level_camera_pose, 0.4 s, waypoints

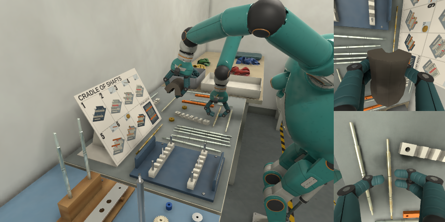R 264 526 1029, -2 100 0, -93 -2 36, 19, tips 0 -19 129, 12 18 130, -12 18 131. L 34 333 876, -25 96 10, -90 -27 36, 25, tips 0 22 146, 12 -20 147, -12 -20 147. Base. Camera 554, 0 43 90, 100 -1 0
R566631507498600500407498536019t500500500i500500500m500500500 L509583469475596510410473536025t500500500i500500500m500500500 B500500500

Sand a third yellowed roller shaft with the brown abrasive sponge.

R566638507498600500407498536019m500499500 L508583469475596510410473536022t500498499i500501500m500502500
